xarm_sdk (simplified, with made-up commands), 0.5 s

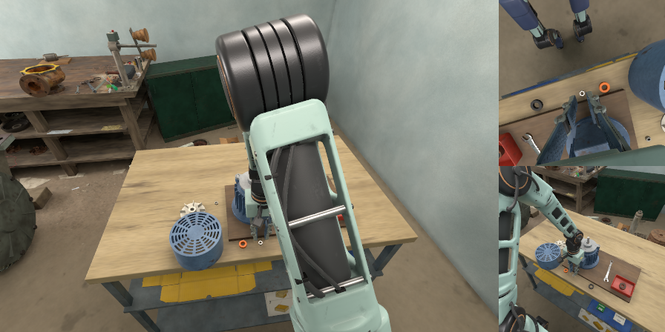R 422 39 61, -1 -1 -100, 3 100 -1, 24. Base. Head -7 40. Camera 4 125 710, 76 -9 -65, -11 -99 0
arm.set_servo_cartesian([422.2, 39.4, 60.7, -179.6, -0.6, 178.3])
arm.set_gripper_position(148)
base.move(0.0, 0.0, 0.0)
head.move(-6.5, 40.4)

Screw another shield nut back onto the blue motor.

arm.set_servo_cartesian([422.1, 39.7, 51.2, -179.4, -0.2, 179.8])
arm.set_gripper_position(151)
head.move(-6.5, 40.3)
